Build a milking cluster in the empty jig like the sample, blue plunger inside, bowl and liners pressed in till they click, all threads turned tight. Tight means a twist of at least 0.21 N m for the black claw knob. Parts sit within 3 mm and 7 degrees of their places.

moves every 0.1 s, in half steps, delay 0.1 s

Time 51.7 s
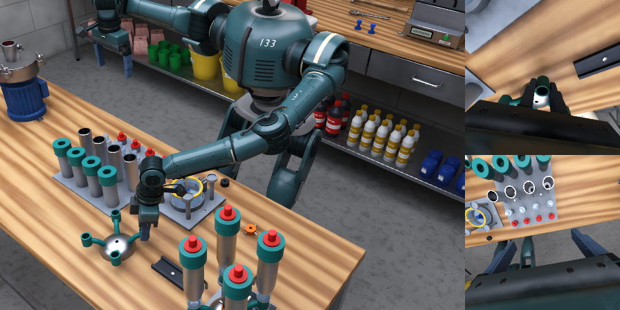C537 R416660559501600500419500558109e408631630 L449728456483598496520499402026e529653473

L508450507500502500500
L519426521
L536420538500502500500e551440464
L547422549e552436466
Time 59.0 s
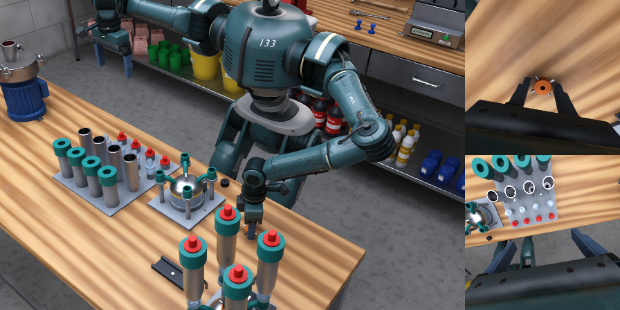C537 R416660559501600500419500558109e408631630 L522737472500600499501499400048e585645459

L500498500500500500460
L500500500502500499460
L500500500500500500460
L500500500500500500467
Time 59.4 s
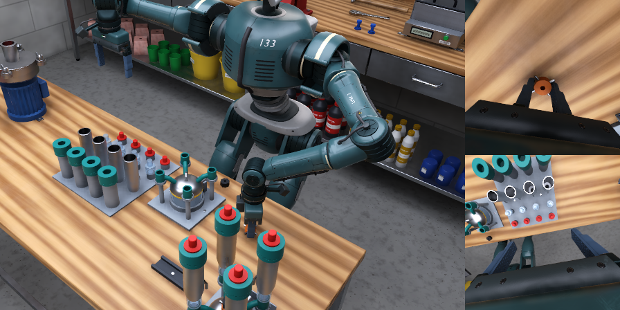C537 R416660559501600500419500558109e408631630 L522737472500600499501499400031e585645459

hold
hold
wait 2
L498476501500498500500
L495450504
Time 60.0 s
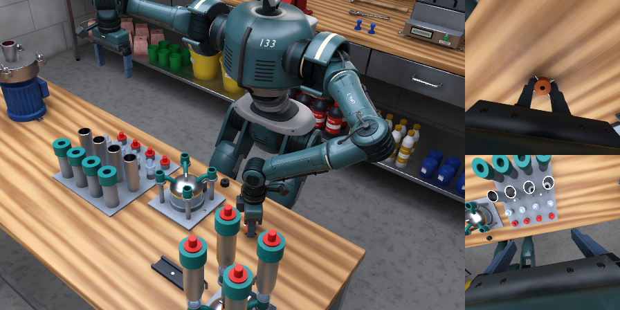C537 R416660559501600500419500558109e408631630 L522737472500600500501500400031e585644459

L486428508500496500500
L471416515500496500500
L458418524500496500500e473460496
L445424531502496499500e452464495
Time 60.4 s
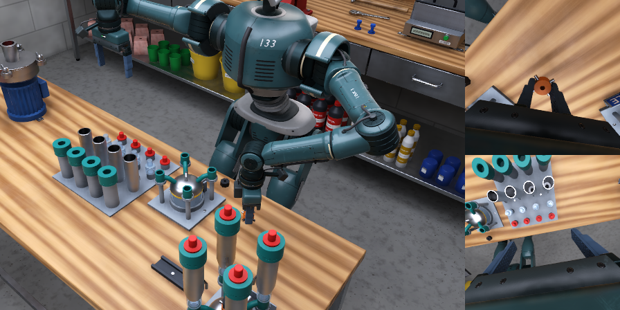C537 R416660559501600500419500558109e408632630 L517721474500600499504499400031e584636459

L438434534502494499500e438466496
L432442539500494500500
L427450543500496500500
L424456546500496500500
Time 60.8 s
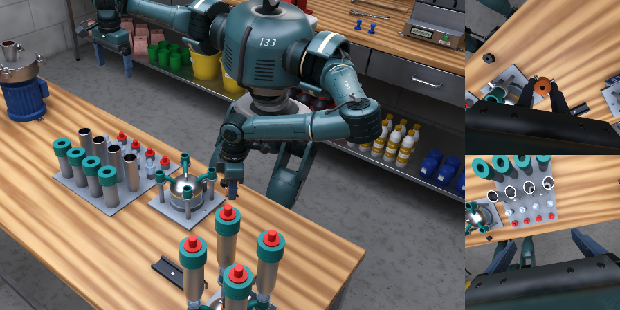C537 R416660559501600500419500558109e408631630 L505708481500600500507500400031e573631458

L421462545500496500500
L418468545500496500500
L417480546500494500500
L419494547
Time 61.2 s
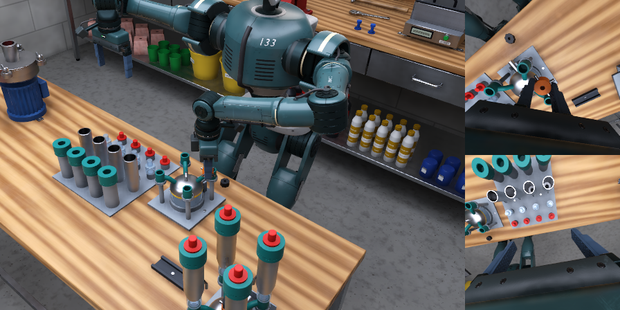C537 R416660559501600500419500558109e408631630 L488699491501600500510499401031e554628461

L441514535501496502500
L463526522e460512517
L483522508
L496508501498500501500
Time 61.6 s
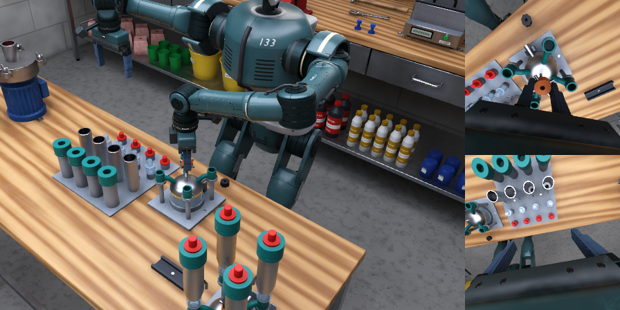C537 R416660559501600500419500558109e408631630 L474702499500600500513500401031e539630466

hold
hold
L500512500
L500526500
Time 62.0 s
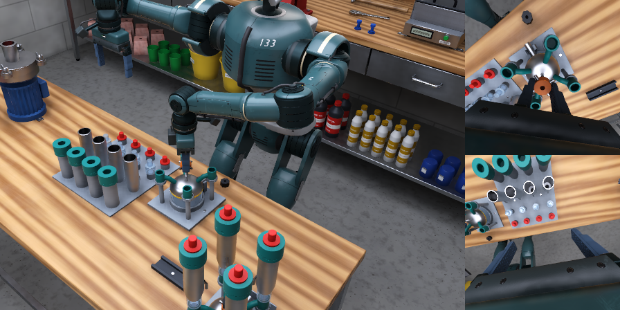C537 R416660559501600500419500558109e408631630 L474702499500600499514499401031e539630466

L500532500
L500528500
L501518502
hold
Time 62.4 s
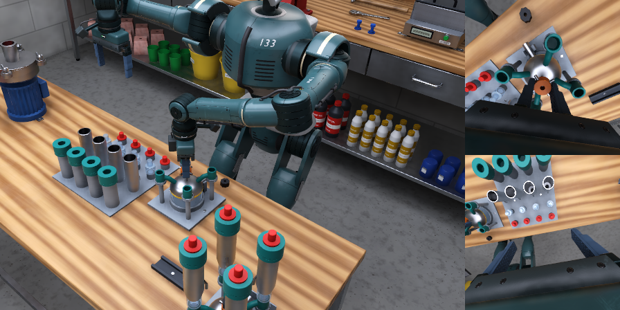C537 R416660559501600500419500558109e408631630 L474709499500600499513499401031e538633466

hold
hold
L500510500500498500500
L500522500
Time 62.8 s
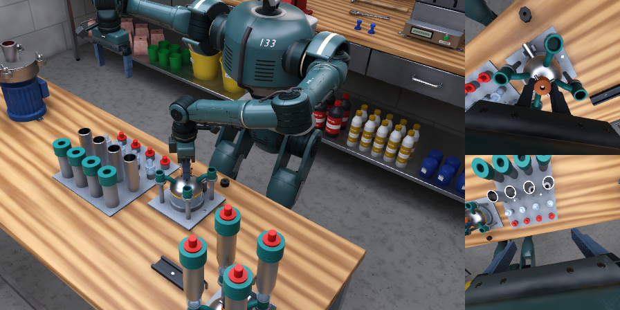C537 R416660559501600500419500558109e408631630 L474710499500600499514499401031e538634466

L500526500
L500524500
L500516500
hold
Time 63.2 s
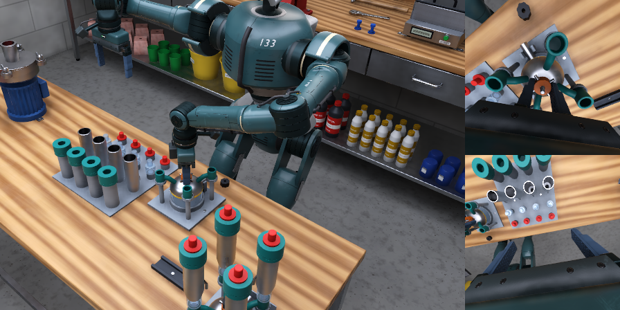C537 R416660559501600500419500558109e408631630 L474715499500600499514499401031e537636467

hold
L500486500
L500470500
L499462498
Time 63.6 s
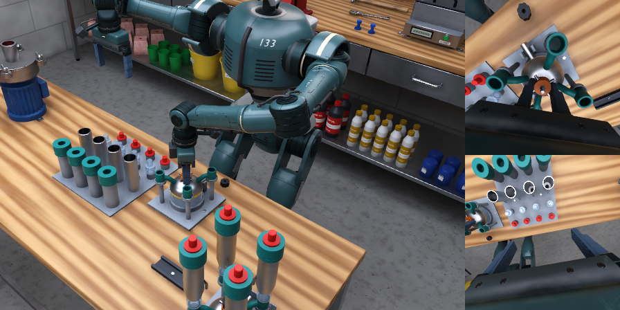C537 R416660559501600500419500558109e408631630 L474712499500600499514499401031e538635466

L499462498
L500462500
L500464500
L501478502
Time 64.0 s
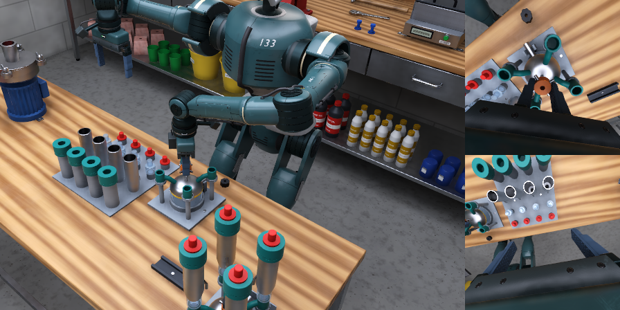C537 R416660559501600500419500558109e408631630 L474703499500600499514499401031e539631466

hold
hold
hold
L499514498
L499526498
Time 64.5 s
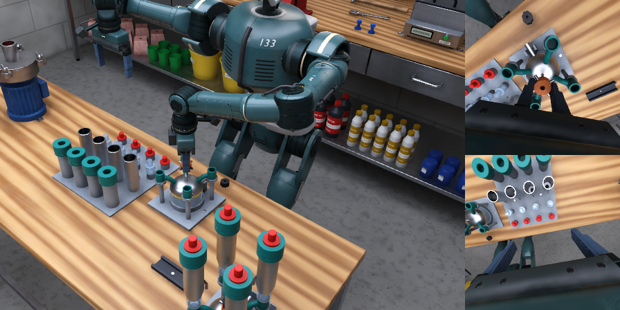C537 R416660559501600500419500558109e408631630 L474702499500600499514499401031e539630466

L500530500
L500528500
L498516501
hold
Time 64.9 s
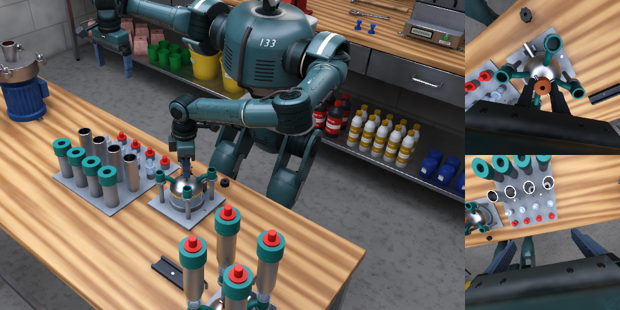C537 R416660559501600500419500558109e408631630 L474708499500600499514499401031e538634466

L500500500
hold
L502502499
L500512500
L500522500
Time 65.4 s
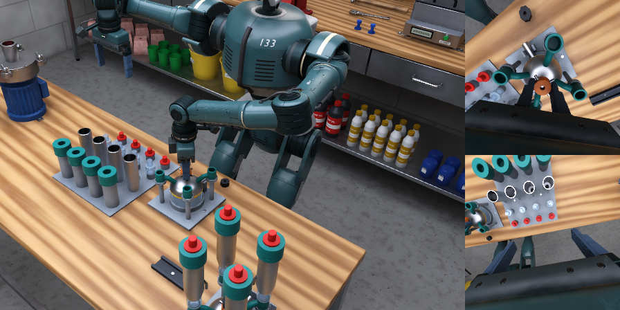C537 R416660559501600500419500558109e408631630 L474709499500600499514499401031e538634466

L500526500
L500524500
L500514500
L500504500501502502500
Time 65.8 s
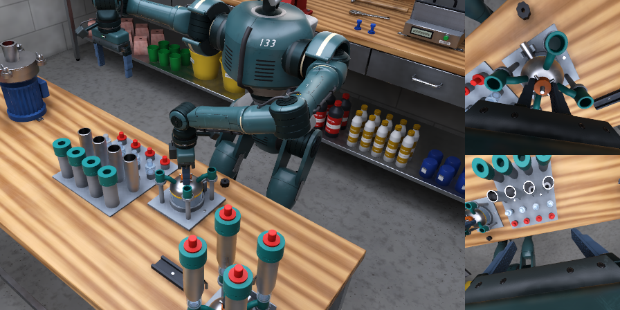C537 R416660559501600500419500558109e408631630 L474715499500600499514499401031e537637467

hold
L500502500500500500500
L500502500500500500510
L500502500500500500508
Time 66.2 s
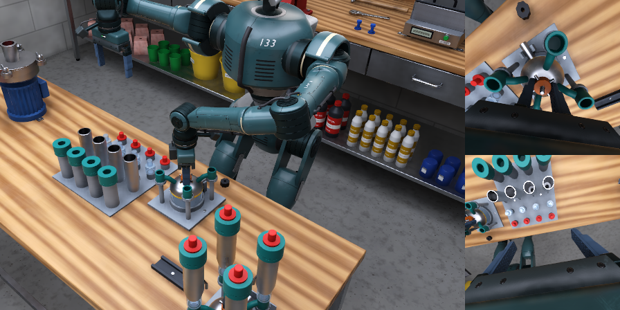C537 R416660559501600500419500558109e408631630 L474715499499600500514500401034e538637466

hold
hold
L500496500
L500474500e498480501
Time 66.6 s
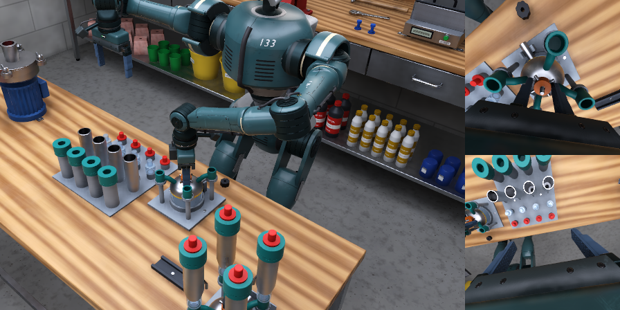C537 R416660559501600500419500558109e408631630 L474715499500600500514500401039e538637466

L500448503
L503432516500498500500
L508432535500496500503
L521458558
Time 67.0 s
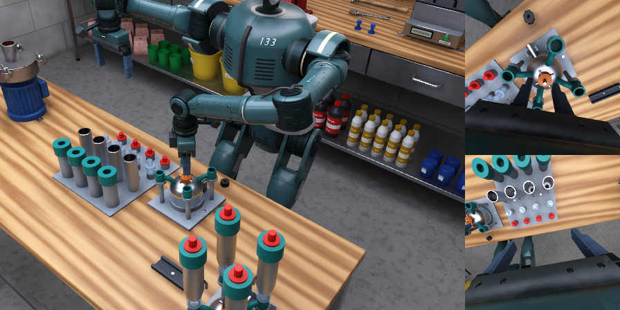C537 R416660559501600500419500558109e408631630 L474702502499600499515500401039e538629467

L537494575500496500504
L553526573
L564546561500496497500e497514500
L571560543502496499500e506520495
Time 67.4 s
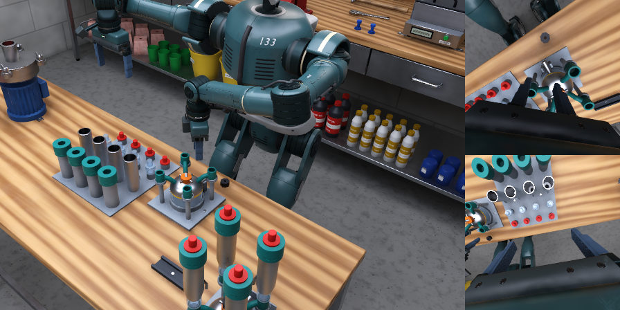C537 R416660559501600500419501558109e408631630 L485705517500600499518499402043e537629467

L571568528500496500500
L567576513500496500500
L558580502502496499500
L540574499502496499500
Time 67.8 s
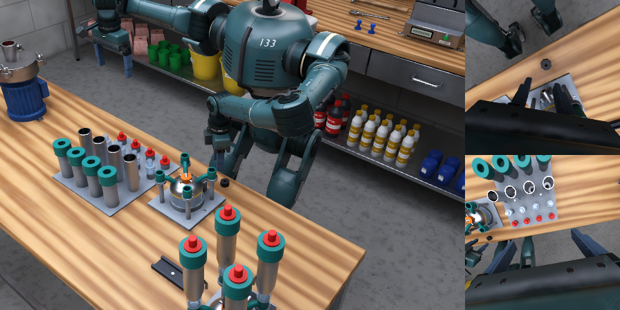C537 R416660559501600500419501558109e408631630 L500722521500600499521499402043e540638465

L522560498
L507534499
L502512499
hold
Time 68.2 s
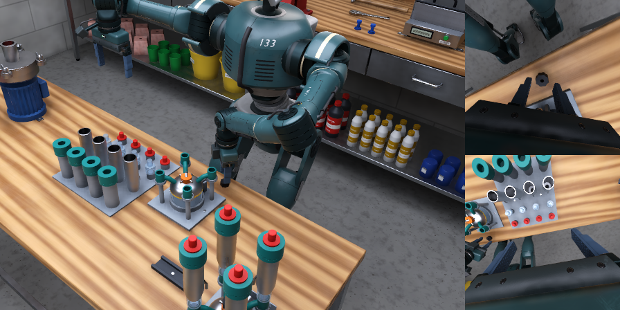C537 R416660559501600500419500558109e408631630 L502730521500600499522500402043e541644465

hold
L498512501
L498526501
L498534501e489514506
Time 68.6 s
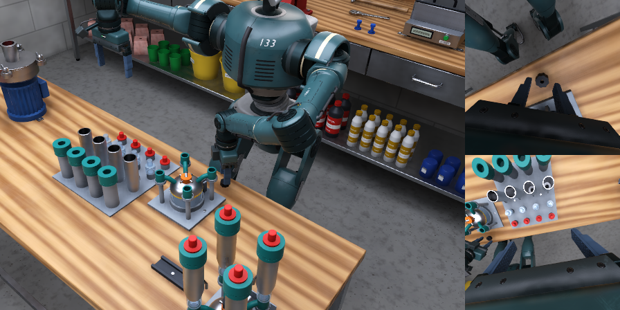C537 R416660559501600500419500558109e408631630 L502733521500600499522499402043e540646465

L500532500e491516508
L499518498
L500506500
hold
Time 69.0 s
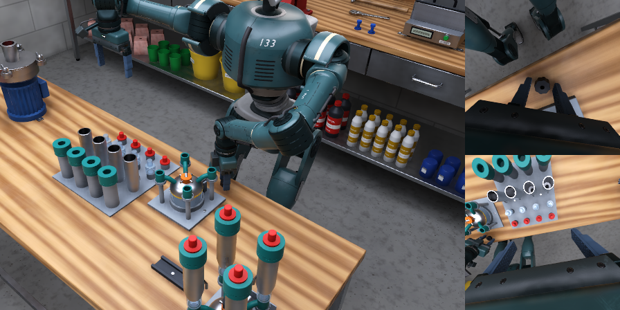C537 R416660559501600500419500558109e408631630 L502737521500600499522499402043e539648466

L500500500499500498460
L500500500499500498460
L500500500500500500460
hold
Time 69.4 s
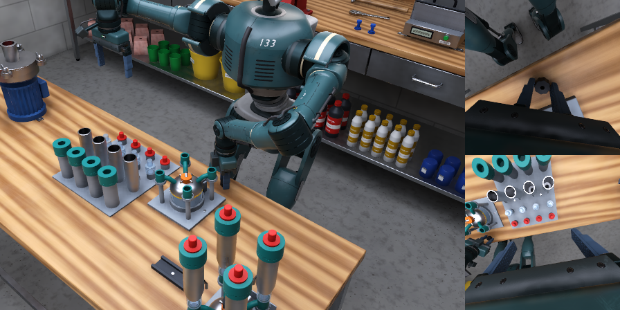C537 R416660559501600500419500558109e408631630 L502737521500600499522499402027e539648466

hold
hold
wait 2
L498476501500496500500
L496450501500490500500
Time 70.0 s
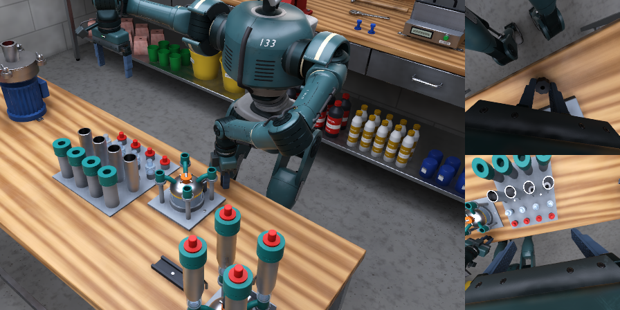C537 R416660559501600500419500558109e408631630 L502736521500600499523499403027e539647466

L484428500498484501500
L471416503500480500500
L457414501500478500500
L447420494500476500500e483452511
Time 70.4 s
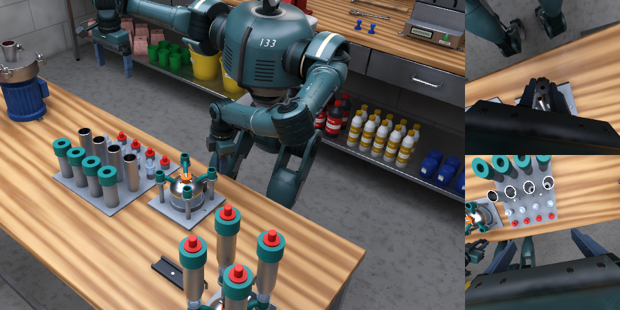C537 R416660559501600500419500558109e408631630 L496718521500600499536499407027e539638466

L439426485500476500500
L434432476500476500500
L435440460500476500500
L441450445500476500500
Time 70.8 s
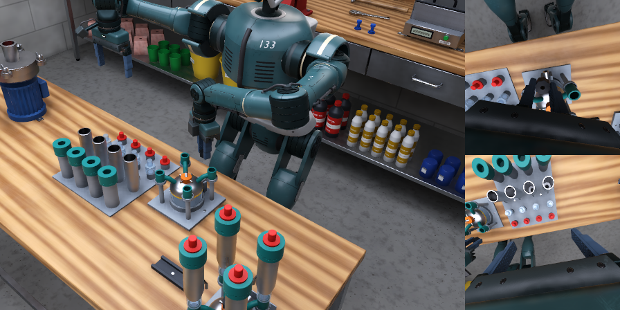C537 R416660559501600500419500558109e408632630 L482703516500600499553499415027e536630468

L451466429500478500500
L461484423500478500500
L478510438500482500500
L492528461500486500500
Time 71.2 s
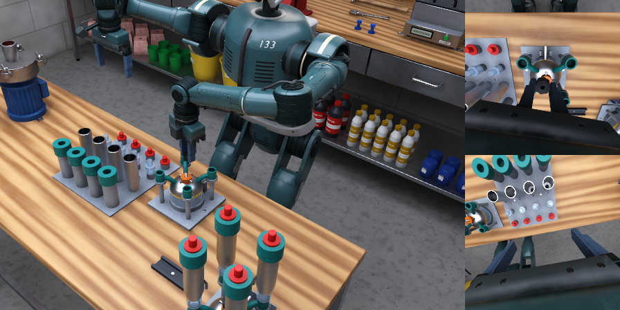C537 R416660559501600500419500558109e408632630 L474699501501600500566499425027e539629467

L498522481
L498508494498498501500
L500500500
hold
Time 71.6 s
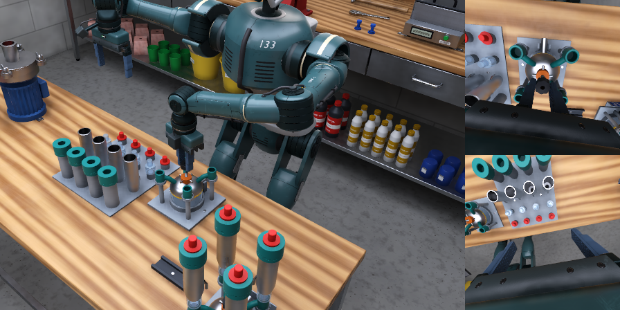C537 R416660559501600500419500558109e408632630 L474702499500600499568499427027e539631466

L500502500
L500514500
L498528501
L498534501
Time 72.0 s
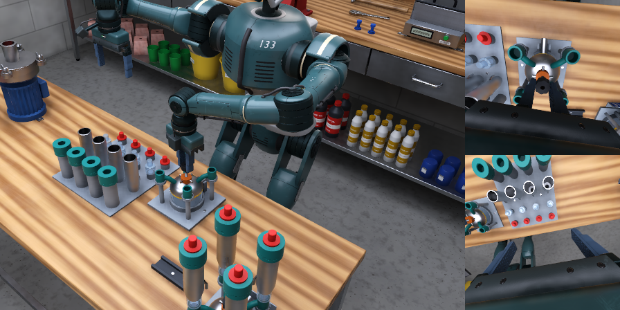C537 R416660559501600500419500558109e408632630 L474704499500600499568499427027e539632466

L500532500
L500520500
R499502498
hold
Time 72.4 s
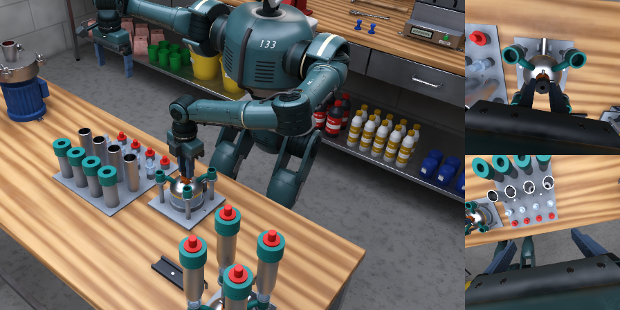C537 R416660559501600500419500558109e408632630 L474709499501600499568499427027e538635466

hold
L499500498500542500500
L499500498500586500500e500494500
L499500498500600500500
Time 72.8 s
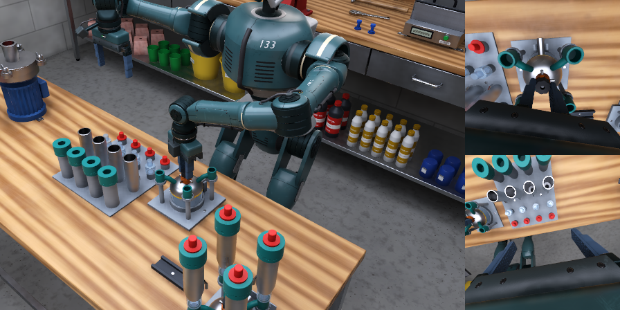C537 R416660559501600500419500558109e408632630 L474709499500600499542499409027e538635466

L499500498500600500500
L499500498500602500500
L499500498500602500500
L499500498500602500500
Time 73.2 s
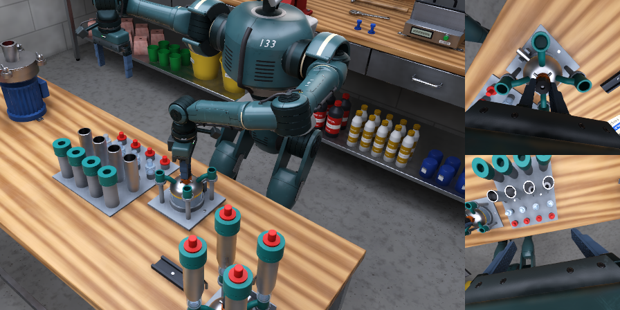C537 R416660559501600500419500558109e408632630 L474709499501600499468499405027e538635466

L499500498500602500500
L497500497500602500500
L497500497500600500500e500496500
L497500497500600500500
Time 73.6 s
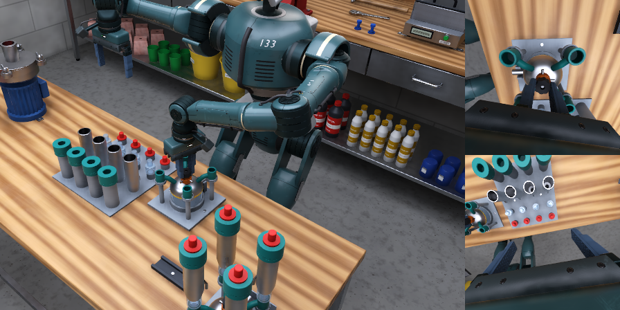C537 R416660559501600500419500558109e408632630 L474709499500600499416500446027e538636466

L497500497500602500500
L497500497500602500500
L497502497500602500500
L497502497500602500500
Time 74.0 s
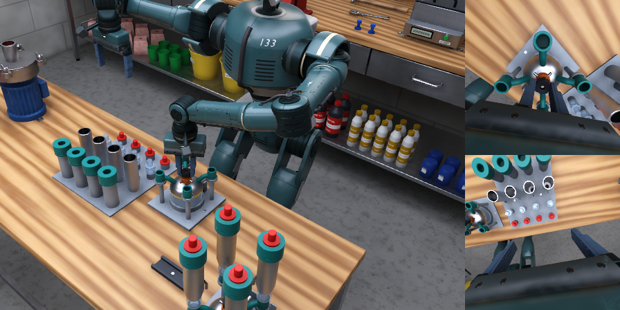C537 R416660559501600500419500558109e408631630 L474709499500600499402501519027e538636466

L497502497500602500500
L497502497500602500500
L496502498500602500500
L496502498500600500500e498494501
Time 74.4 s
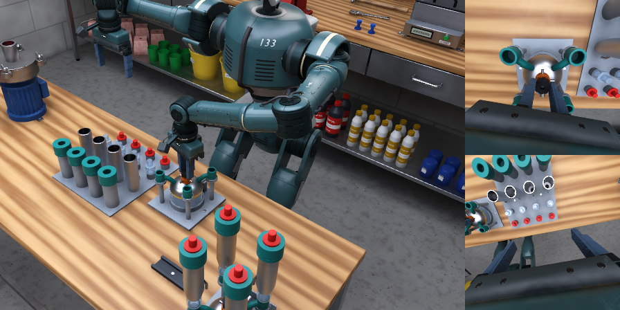C537 R417660559501600500419500558109e408631630 L474709499500600499451501587027e538637466

L496502498500600500500
L496502498500602500500
L496502498500596500500
L496502498500560500500
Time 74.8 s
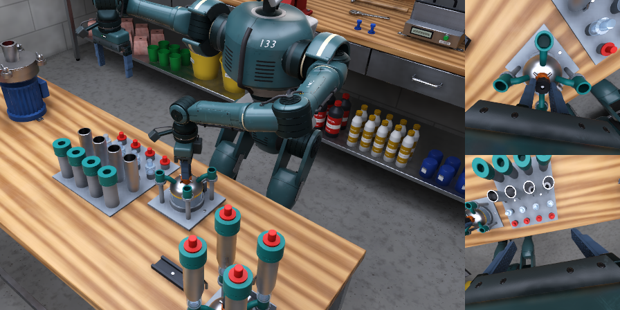C537 R417660559501600500419500558109e408632630 L474710499500600499523501597027e538636466

hold
hold
hold
L496502498500500500510
hold
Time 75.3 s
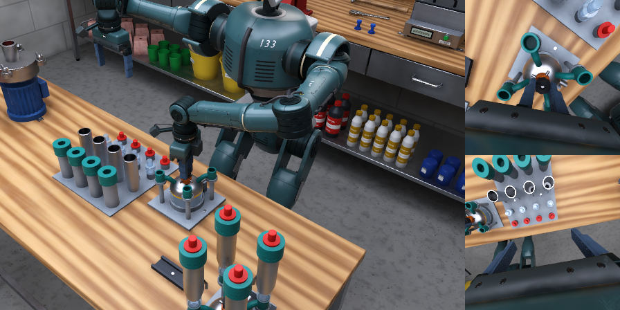C537 R417660559501600500419500558109e408632630 L474710499500600499532501595027e538636466

hold
hold
L501498502500476500500
L500498500500434500500
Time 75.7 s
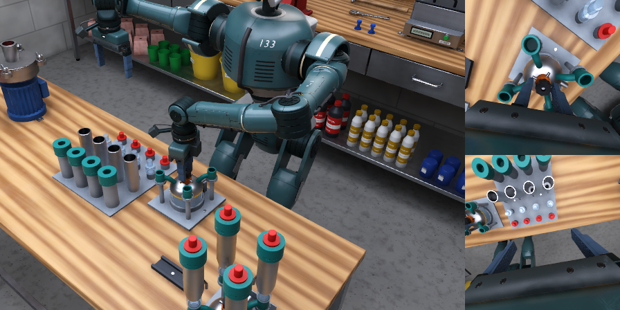C537 R416660559501600500419500558109e408632630 L474710499500600499533501594037e538636466

L500498500500406500500
L500500500500396500500
L500500500500396500500e500496500
L500500500500396500500
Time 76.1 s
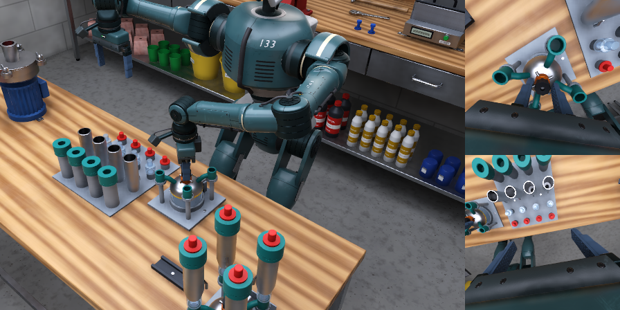C537 R416660559501600500419500558109e408631630 L474710499500600499462501593037e538636466

L500500500500396500500
L500500500500396500500
L500500500500396500500
L500500500500396500500e498494501
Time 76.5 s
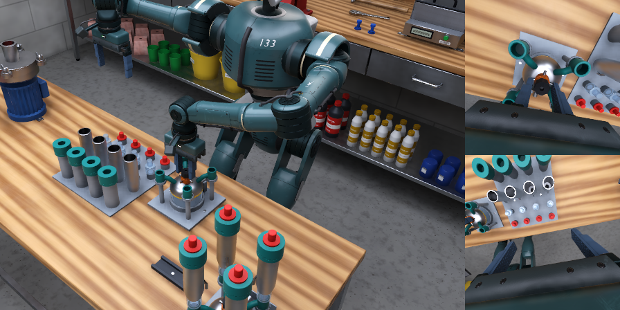C537 R416660559501600500419500558109e408631630 L474710499500600499412501548037e538636466

L500500500500396500500
L500500500500396500500
L500500500500396500500
L500500500500396500500
